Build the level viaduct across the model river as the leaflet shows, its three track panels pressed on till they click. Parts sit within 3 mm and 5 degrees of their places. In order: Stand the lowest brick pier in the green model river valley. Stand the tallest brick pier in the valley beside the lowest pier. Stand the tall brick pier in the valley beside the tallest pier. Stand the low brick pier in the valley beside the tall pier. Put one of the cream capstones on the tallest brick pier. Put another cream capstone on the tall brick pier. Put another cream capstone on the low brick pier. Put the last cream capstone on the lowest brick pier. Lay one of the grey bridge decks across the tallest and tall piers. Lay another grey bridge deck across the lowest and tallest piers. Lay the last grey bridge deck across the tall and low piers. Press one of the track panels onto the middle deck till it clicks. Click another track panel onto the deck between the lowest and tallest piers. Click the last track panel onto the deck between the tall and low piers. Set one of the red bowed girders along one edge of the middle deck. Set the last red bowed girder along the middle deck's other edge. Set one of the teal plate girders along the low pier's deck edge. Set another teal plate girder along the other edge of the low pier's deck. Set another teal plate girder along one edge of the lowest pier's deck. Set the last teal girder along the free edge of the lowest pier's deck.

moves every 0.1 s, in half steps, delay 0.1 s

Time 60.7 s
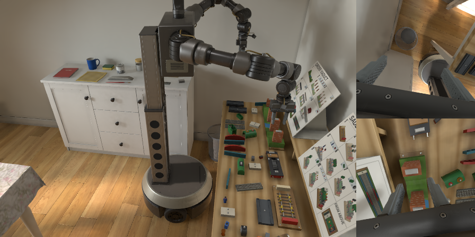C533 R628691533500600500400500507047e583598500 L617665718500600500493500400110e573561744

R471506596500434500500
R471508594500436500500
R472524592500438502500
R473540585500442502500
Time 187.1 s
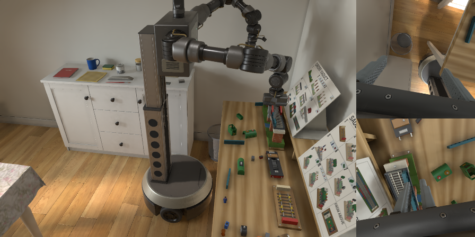C533 R618685533501600500402501520018e574592498 L630665700500600500480500402110e590561732

R424532422e437510423
R424534422500504500500e432510426
R424532422e428514431
R424534420
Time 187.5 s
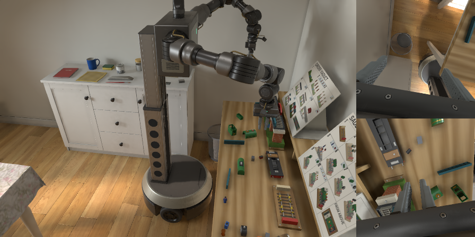C533 R602691516500600500403501523018e561594481 L630665700500600500480500402110e590560732

R424534420500502502500
R424532422500504500500
R424532422500504500500
R424534422
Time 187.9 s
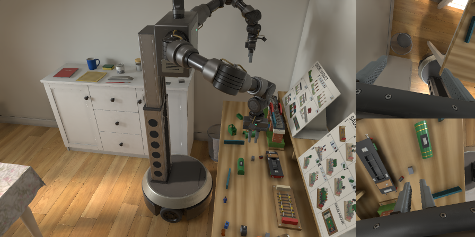C533 R584699497500600500403500525018e539599465 L630665700500600500480500402110e590561732

R424534422500504500500
R424534420e420504468
R424532420500504500500
R427532423
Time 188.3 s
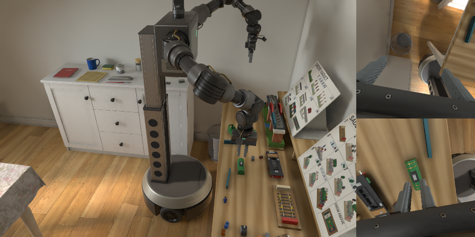C533 R568706480500600500404500527018e521600458 L629665700500600500480500402110e589561732

R432532430500502500500
R450530447
R471526469500502500500
R489516486
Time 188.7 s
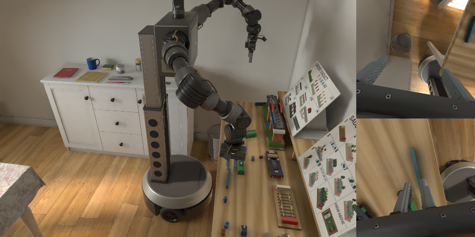C533 R555713467500600500404500529018e511602456 L629665700500600500480500402110e589561732

hold
hold
hold
R498508502
